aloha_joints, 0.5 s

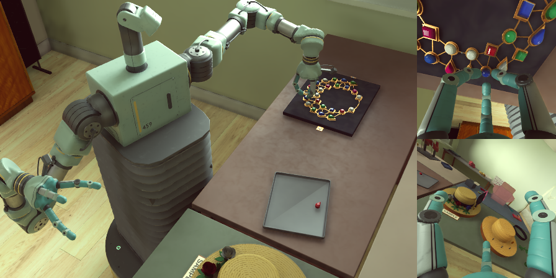R joints -6 38 74 143 -106 95 -127, 314 -383 293, 90 43 -7, 43 -90 5, 142, tips 0 -82 147, 71 41 147, -71 41 147. L joints 87 115 -93 106 -121 100 -65, 179 634 50, 0 0 -100, 91 -41 0, 23, tips 0 19 146, 17 -10 146, -17 -10 147. Torso joints 248. Base. Camera 1154 -557 1222, -60 43 -68, 62 78 -6
[1.510, 2.014, -1.627, 1.852, -2.118, 1.754, -1.127, 0.16, 0.000, 0.019, 0.146, 0.017, -0.010, 0.146, -0.017, -0.010, 0.147, -0.102, 0.663, 1.295, 2.492, -1.844, 1.659, -2.211, 1.00, 0.000, -0.082, 0.147, 0.071, 0.041, 0.147, -0.071, 0.041, 0.147, 0.248, 0.000, 0.000, 0.000]

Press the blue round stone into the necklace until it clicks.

[1.512, 2.015, -1.637, 1.850, -2.116, 1.743, -1.124, 0.06, 0.000, 0.012, 0.146, 0.010, -0.006, 0.146, -0.010, -0.005, 0.147, -0.102, 0.663, 1.296, 2.492, -1.844, 1.659, -2.211, 1.00, 0.000, -0.082, 0.147, 0.071, 0.041, 0.147, -0.071, 0.041, 0.147, 0.248, 0.000, 0.000, 0.000]
